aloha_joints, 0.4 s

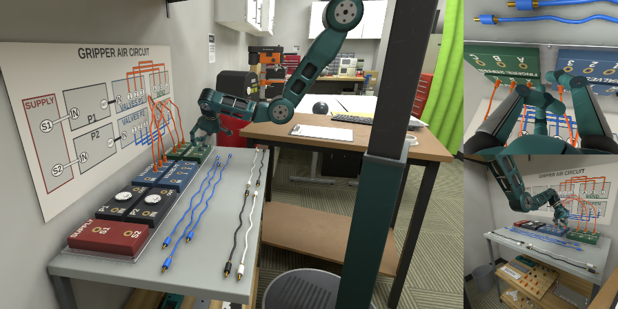R joints -24 23 81 -41 -99 -58, 568 123 962, 46 7 -89, 9 99 12, 27, tips 0 30 106, 16 9 152, -15 9 153. Torso joints 814. Base. Camera -162 966 1350, 52 -78 -36, -83 -56 0
[-0.427, 0.399, 1.412, -0.720, -1.726, -1.006, 0.18, 0.000, 0.030, 0.106, 0.016, 0.009, 0.152, -0.015, 0.009, 0.153, 0.814, 0.000, 0.000, 0.000]

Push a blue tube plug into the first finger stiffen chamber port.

[-0.461, 0.368, 1.355, -0.997, -1.639, -1.265, 0.18, 0.000, 0.030, 0.106, 0.016, 0.009, 0.152, -0.015, 0.009, 0.153, 0.814, 0.000, 0.000, 0.000]
